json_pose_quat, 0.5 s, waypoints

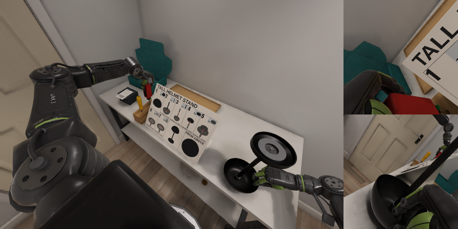R 453 -165 49, -8 36 -93, -18 91 37, 0, tips 17 40 125, 29 52 125, 6 53 124, -10 41 57, -22 41 52. L 529 582 219, 0 30 -95, -100 -1 0, 36, tips 16 -19 124, 24 -71 126, 6 -70 126, -10 -43 56, -22 -42 51. Base. Head 37 46. Camera 89 50 672, 55 41 -73, 60 -80 0
{"right": {"position": [0.453, -0.165, 0.049], "rotation": [0.022, 0.098, -0.977, -0.186], "gripper": 0.000, "thumb": [0.017, 0.040, 0.125], "index": [0.029, 0.052, 0.125], "middle": [0.006, 0.053, 0.124], "ring": [-0.010, 0.041, 0.057], "little": [-0.022, 0.041, 0.052]}, "left": {"position": [0.529, 0.582, 0.219], "rotation": [0.108, -0.702, 0.695, 0.109], "gripper": 0.036, "thumb": [0.016, -0.019, 0.124], "index": [0.024, -0.071, 0.126], "middle": [0.006, -0.070, 0.126], "ring": [-0.010, -0.043, 0.056], "little": [-0.022, -0.042, 0.051]}, "base": [0.000, 0.000, 0.000], "head": [0.644, 0.810]}

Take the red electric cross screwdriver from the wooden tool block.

{"right": {"position": [0.452, -0.165, 0.050], "rotation": [0.023, 0.100, -0.977, -0.187], "thumb": [0.019, 0.073, 0.108], "index": [0.020, 0.037, 0.118], "middle": [0.005, 0.040, 0.117], "ring": [-0.011, 0.042, 0.056], "little": [-0.022, 0.042, 0.051]}, "left": {"position": [0.526, 0.578, 0.305], "rotation": [0.111, -0.690, 0.708, 0.107], "gripper": 0.021, "thumb": [0.018, -0.053, 0.113], "index": [0.022, -0.053, 0.121], "middle": [0.006, -0.055, 0.120], "ring": [-0.011, -0.043, 0.056], "little": [-0.022, -0.042, 0.050]}}
